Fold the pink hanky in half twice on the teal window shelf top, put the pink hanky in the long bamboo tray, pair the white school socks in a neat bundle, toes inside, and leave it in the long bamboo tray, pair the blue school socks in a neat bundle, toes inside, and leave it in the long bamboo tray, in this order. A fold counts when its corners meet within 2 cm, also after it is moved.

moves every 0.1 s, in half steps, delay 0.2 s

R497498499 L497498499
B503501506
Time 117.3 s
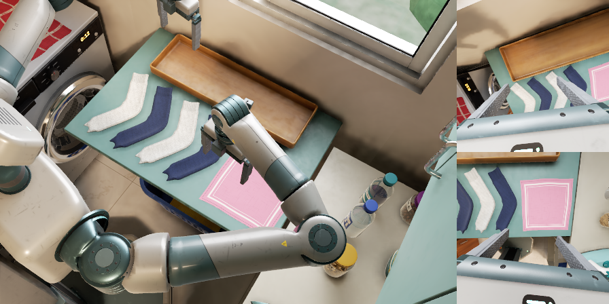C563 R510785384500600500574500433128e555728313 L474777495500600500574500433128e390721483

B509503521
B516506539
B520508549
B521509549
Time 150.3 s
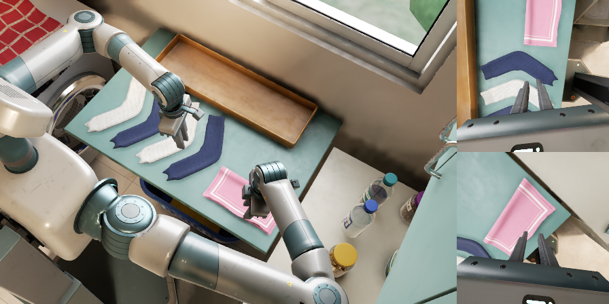C563 R528823366487599502501502400029e555740283 L477812419510599495468498405020e406754477

R454494545501448493503 L420486628504480509500e397470544
R454496545501448493500 L419486627505480511500e401470538
R453498546500448491500 L421486626504482509503
R451506548500448491500 L421488626503484507500
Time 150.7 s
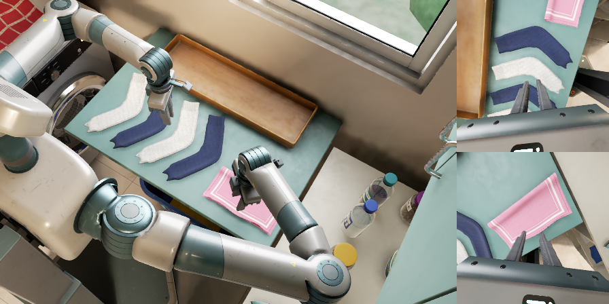C563 R521823373492600499529501404037e559744296 L465810439505600498479499402020e389751486

R449512552500446491500 L419492627502490505505
R447518552501446493500 L420496628502494504500
R445522553500446491500e500526612 L420498628501498502503
R447524552501448493500 L422498623
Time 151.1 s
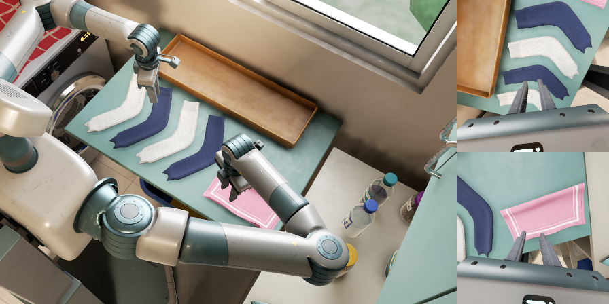C563 R513824382497600497558499419037e561749316 L451808462501600500489500401026e368747491

R448522550501450493500 L425498615
R459518540499460494500 L439498593
R467514530500470496500 L454498569
R481508517501482497500 L474498540
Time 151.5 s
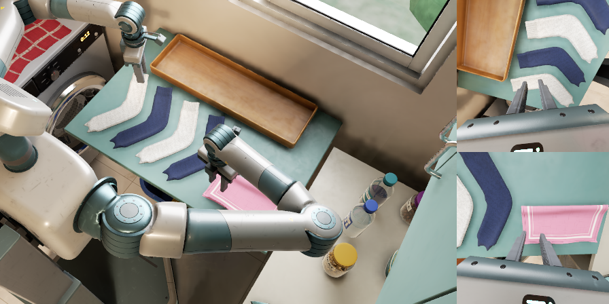C563 R506828389502600497577497436037e561752328 L441808479500600499489499401029e356746492

L487498519
hold
hold
hold
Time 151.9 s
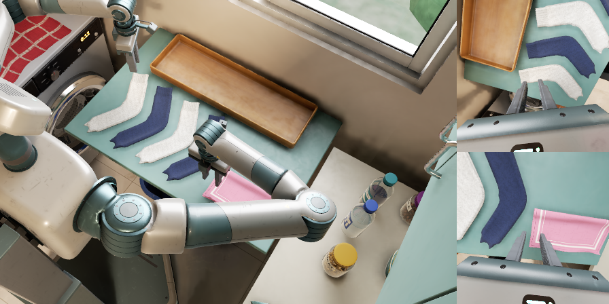C563 R502830393504600498585495447037e560754336 L435808488500600499489499401029e350745492

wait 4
R501504497
R500510496
R500522496500498500500
R499530494
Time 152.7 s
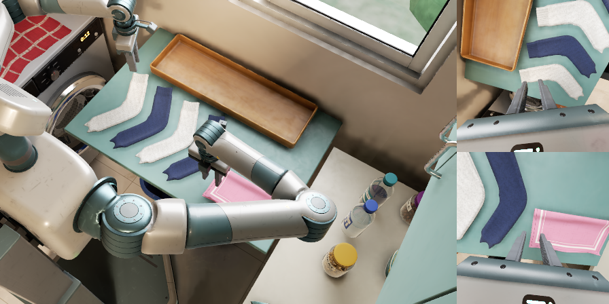C563 R502830393504600498585495447037e560755336 L435808489500600500489500401029e350745492

R498538495
R498538496
R499530498
R499522498
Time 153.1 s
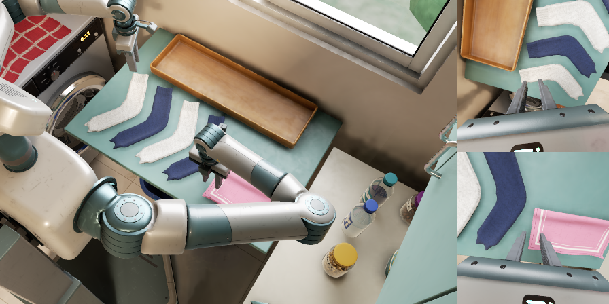C563 R502834393504600498585495448037e559757335 L435808489500600500489500401029e350745492

hold
R499510498499500498492
hold
hold
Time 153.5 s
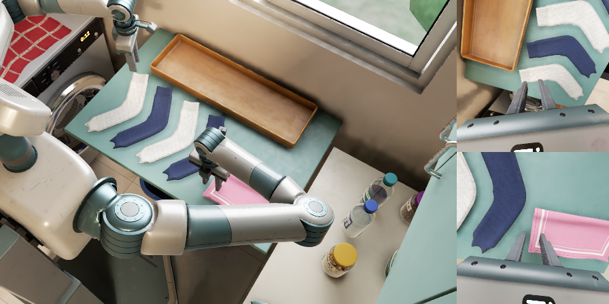C563 R502837392504600498585496448037e559759334 L435808488500600500489500401029e350745492

hold
R500508496500500500492
R501508497499500498500
R499508498499500498490
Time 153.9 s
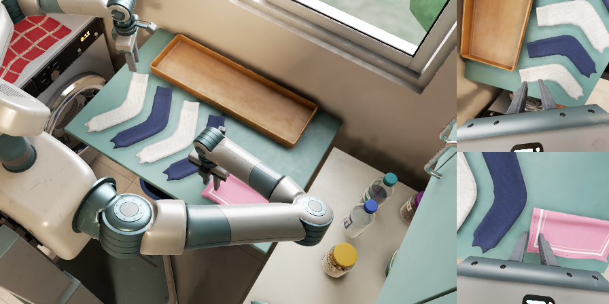C563 R502837393504600498585495448029e559759335 L435808489500600500489500401029e350745492

R499508498498500496490
R497510497498500496494
R497510497499500498494
R497508497
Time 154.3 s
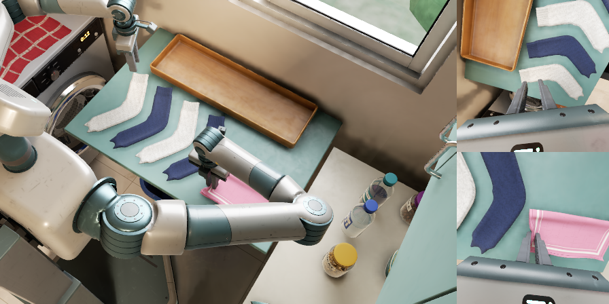C563 R502837392506600497585494448007e559759336 L435808488500600500489500401029e350745492

R498500496
R502490495
R509470491
R514450487
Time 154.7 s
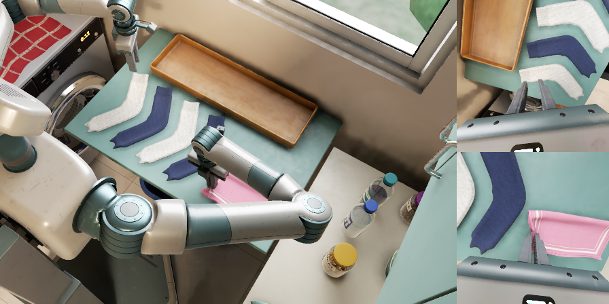C563 R502837392507600497585493448007e559759337 L435808489500600500489500401029e350745492

R521436484
R525434482
R523444483498500501490
R518458485
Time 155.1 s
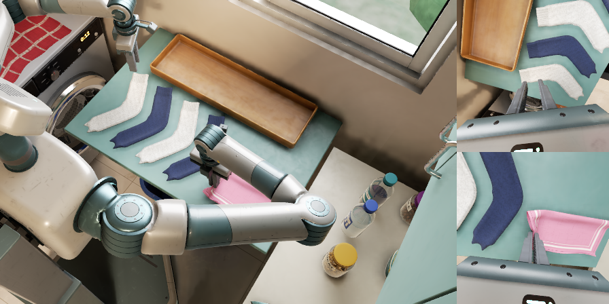C563 R504832391506600497585493448005e560755334 L435808489500600500489500401029e350745492

hold
R505488496
hold
hold
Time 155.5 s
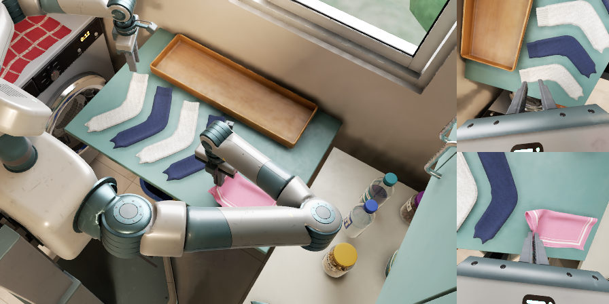C563 R508824389506600496585493448004e561750329 L435808489500600500489500401029e350745492

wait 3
R506490495
R515482489
R531468477
R548458465
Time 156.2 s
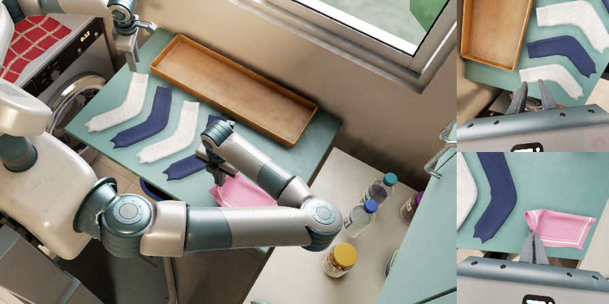C563 R508823389506600496585493448004e561749328 L435808489500600500489500401029e350745492

R564456456
R576462450e501460399
R581478446e495464397
R585494444
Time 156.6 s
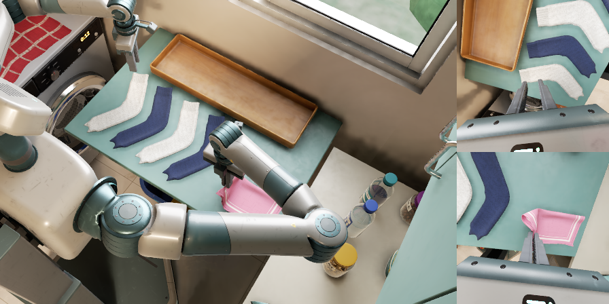C563 R516817384506600496585493448004e562744315 L435808489500600500489500401029e350745492

R583514445
R580528449
R573540452502502499500
R564546458502506499500
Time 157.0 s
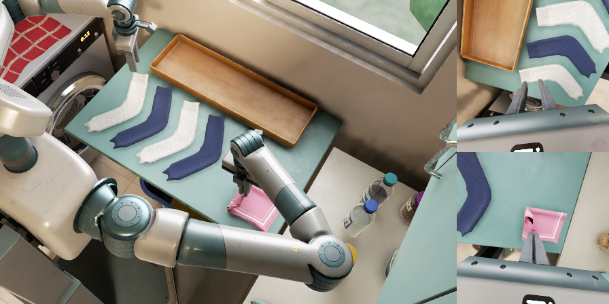C563 R528816376505600496585493448004e561741302 L435808488500600500489500401029e350745492

R554550465502508499500
R545554469503510501500
R539552474503512501500
R533550476503512501500
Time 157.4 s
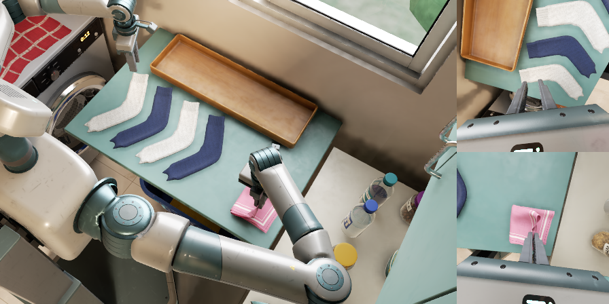C563 R540825369505600496584494446004e557741290 L435808488500600500489500401029e350745492

R527540481503510501500
R518530485
R509516491501504502500
hold
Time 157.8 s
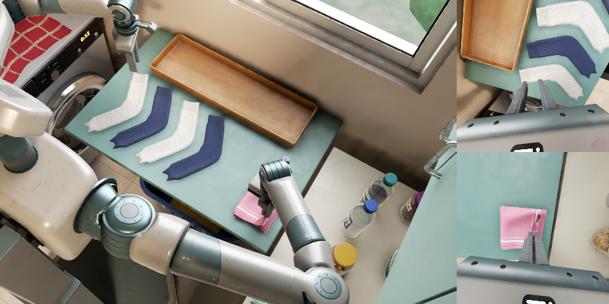C563 R546832365504600498580495441004e556742286 L435808488500600500489500401029e350745492

hold
hold
hold
hold
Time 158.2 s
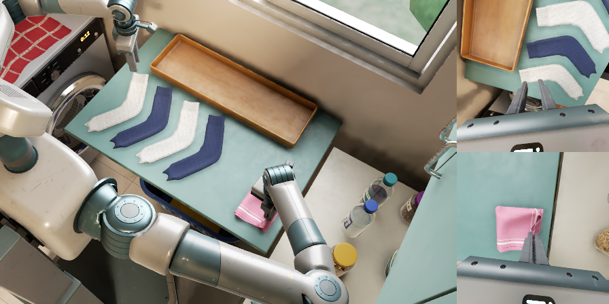C563 R546834365503600498580496440004e556742285 L435808488500600500489500401029e350745492

hold
hold
R496496500
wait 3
R499498498500500500510
R501500497500500500509
R505500496
R507500492500500500509
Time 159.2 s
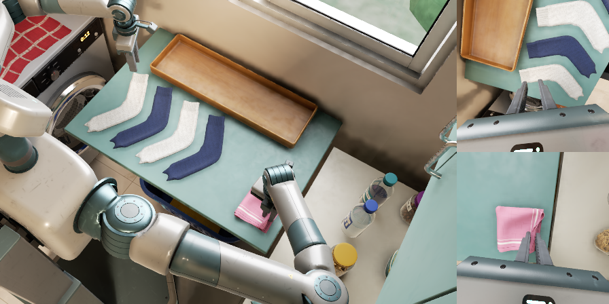C563 R546834365503600498580496440013e556742285 L435808488500600500489500401029e350745492

R510498489
R513496485500500500505
R512492483
R512484483
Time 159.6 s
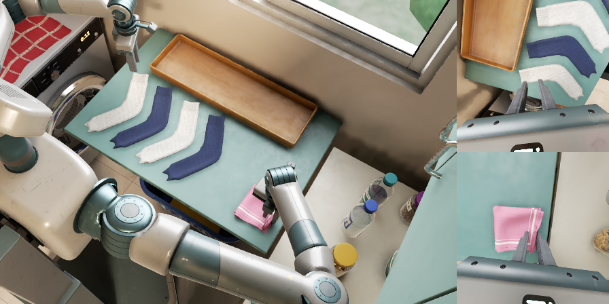C563 R548834364503600498580496440027e556742285 L435808488500600500489500401029e350745492

R508472483
R504460485
R501458488
R499462492
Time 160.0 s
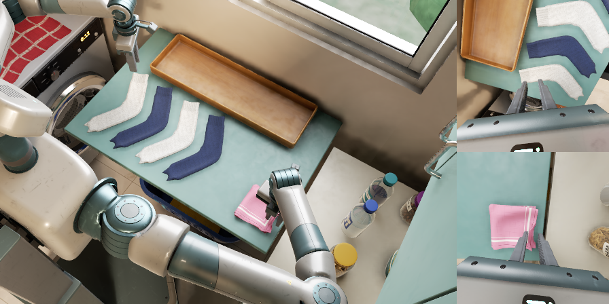C563 R550831361503600498580496440027e554740281 L435808488500600500489500401029e350745492

R498474495
hold
hold
hold
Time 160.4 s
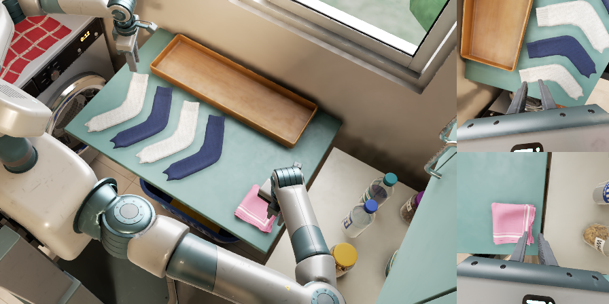C563 R550826360503600498580496440027e554739279 L435808488500600500489500401029e350745492

hold
R493498499
R486500498499498503491
R475504494498494505500
R465508490497490508487
R462518489497490508500
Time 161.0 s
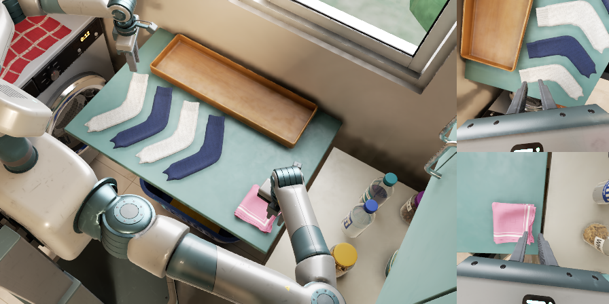C563 R549826360502600497580497440018e554739279 L435808488500600500489500401029e350745492

R465528490498492505500
R474540492497494503500
R485546496499496503500
R492542497
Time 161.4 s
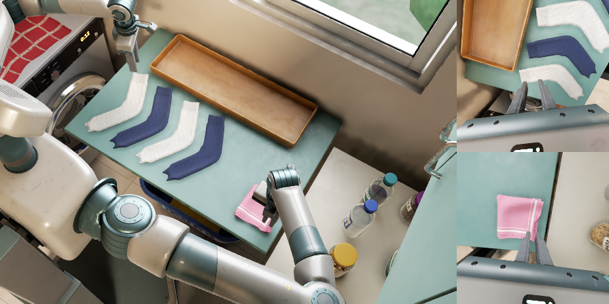C563 R544830358499600496583499444014e554740279 L435808488500600500489500401029e350745492

R496534500
R497520499
R497510497
R497496499
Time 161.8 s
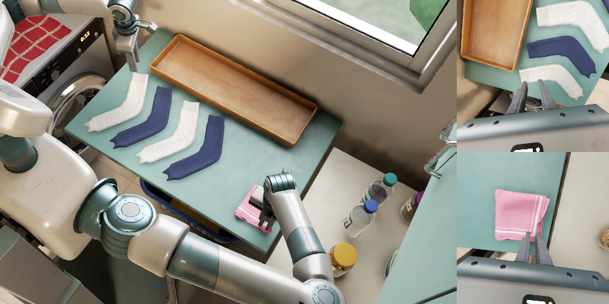C563 R543836358498600495584499445014e554741281 L435808489500600500489500401029e350745492

R496482500500500500505
R490466511
R482450528499500498513
R466446555498500495500e523502562
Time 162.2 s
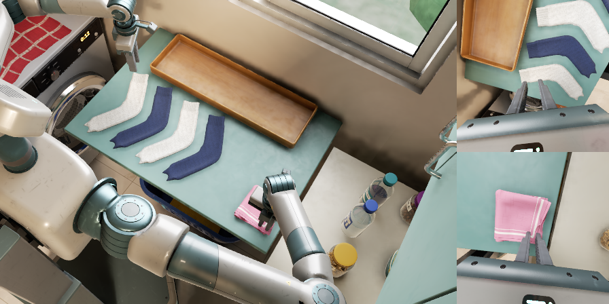C563 R543836358498600495584499445019e554741281 L435808489500600500489500401029e350745492

R451450577499500492508
R441464588499500492500
R437478585499500492500
R444492567
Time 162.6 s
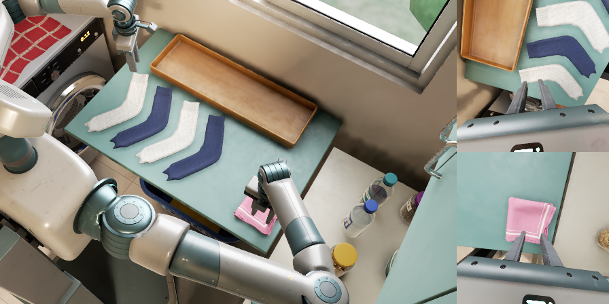C563 R538828366500600495584497445040e558742292 L435808488500600500489500401029e350745492

R455498547
R472500526
hold
hold
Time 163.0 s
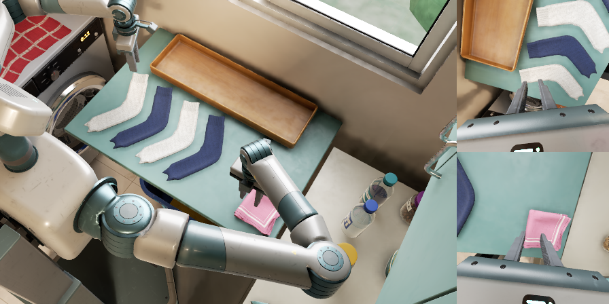C563 R531827376503600494584494445040e560744303 L435808489500600500489500401029e350745492

hold
hold
R504498489500500500497
R513498476501500502486
R527496453503500503500
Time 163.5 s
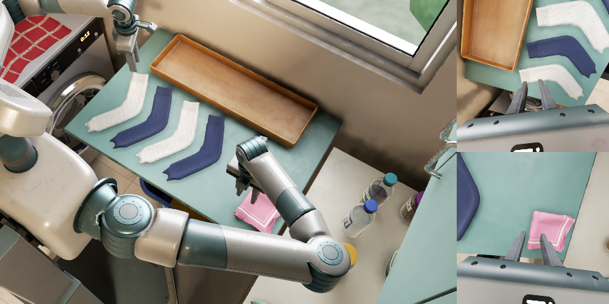C563 R529827378503600494584494445040e561745305 L435808488500600500489500401029e350745492

R540494434505500502488
R550496416508500503500
R556500409508500503494
R555508412
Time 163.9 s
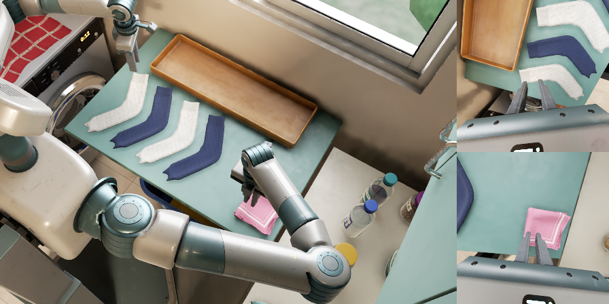C563 R533827372502600495584496445014e559743297 L435808489500600500489500401029e350745492

R550518421504500500500
R537528437
R527538453
R514540474
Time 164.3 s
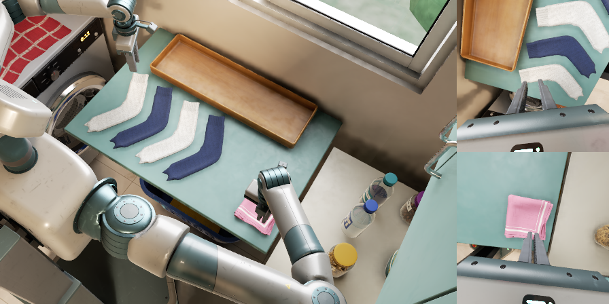C563 R541828359500600499584499445006e553739278 L435808488500600500489500401029e350745492

R505540487500500500504
R498532496500500500504
R496524500
hold
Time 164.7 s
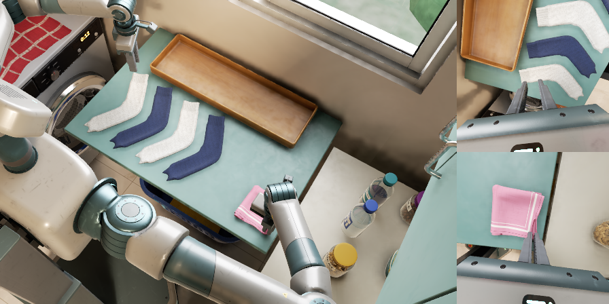C563 R545835353500600500584500445009e551738274 L435808488500600500489500401029e350745492

R496504500500500500497
R497504499
R497502499500500500503
R497496499
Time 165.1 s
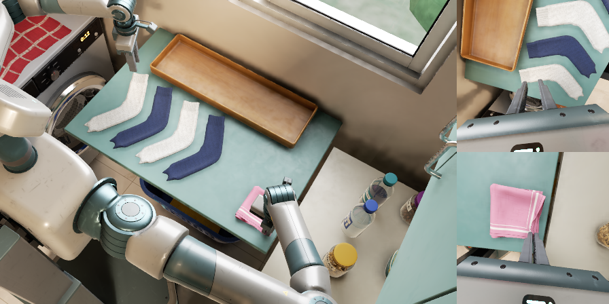C563 R545837353500600500584500445004e551739274 L435808488500600500489500401029e350745492

R496484502500500500505
R493470508
R488454521499500498511
R474450540497500497500
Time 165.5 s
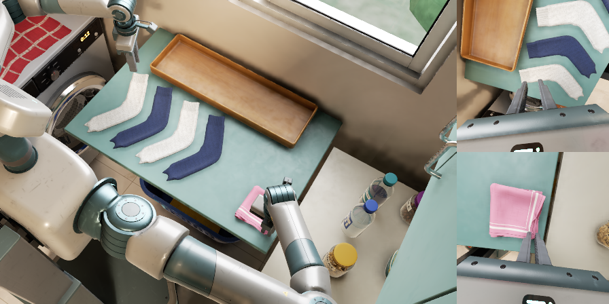C563 R545835354500600500584500445010e551738274 L435808488500600500489500401029e350745492

R463452563495500498513
R452462583492500497500e542522608
R446472594492500497506
R443482592
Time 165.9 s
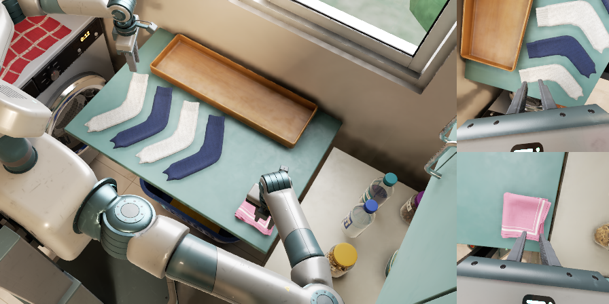C563 R540828362501600498584498445034e555740282 L435808488500600500489500401029e350745492

R443490578495500498500
R451498557
R461502540
R475502522
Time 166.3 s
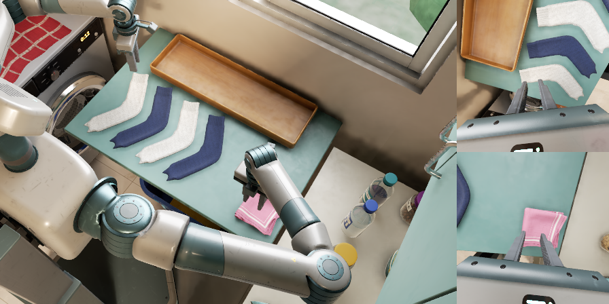C563 R533826374502600495584495445040e559743297 L435808489500600500489500401029e350745492

hold
hold
hold
hold
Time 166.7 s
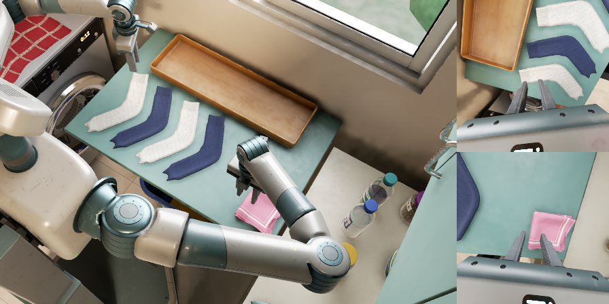C563 R529827378503600494584495445040e561745305 L435808488500600500489500401029e350745492

R498506496
R498514496499502498500
R499528494
R499538494
R499546494500502500500
R500546496
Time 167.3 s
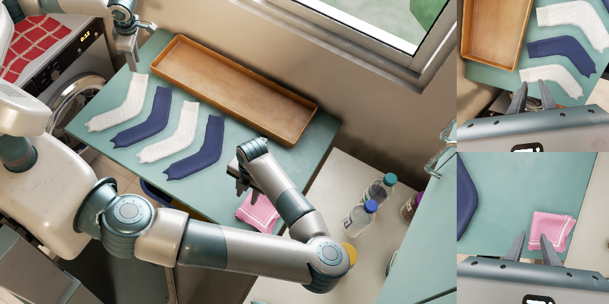C563 R529829377503600494583494445040e561747305 L435808489500600500489500401029e350745492

R498538496
R497526499
R497514499
R499506498
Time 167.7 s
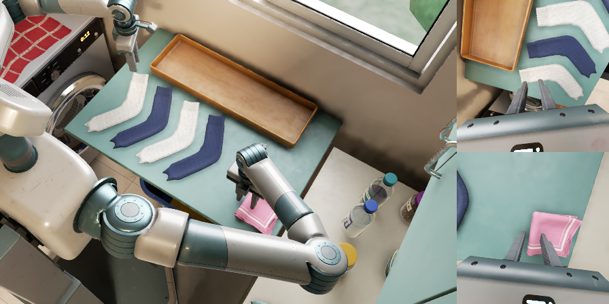C563 R529837377503600494583494444040e560749305 L435808489500600500489500401029e350745492

hold
R499506498500500500492
hold
hold
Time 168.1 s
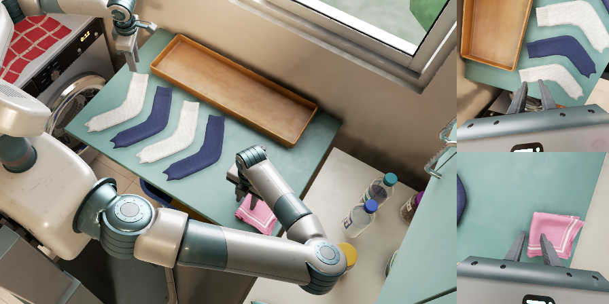C563 R529837377503600494583494444040e560749305 L435808488500600500489500401029e350745492

hold
R497506499500500500491
hold
R497506499501500502490
